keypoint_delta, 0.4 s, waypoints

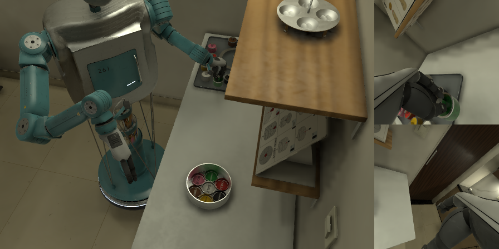R -211 927 584, 0 100 0, 47 0 -88, 96, tips 15 -12 123, 21 106 124, 4 106 125. L 133 1180 1251, 4 100 3, -80 5 -60, 8, tips 15 -34 124, 22 -58 125, 5 -57 125. Base. Camera 1319, -1 78 63, 100 2 0

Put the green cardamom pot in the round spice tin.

R500500500 L487500351505500508498501487t501488496i499508497m500504498 B500500500
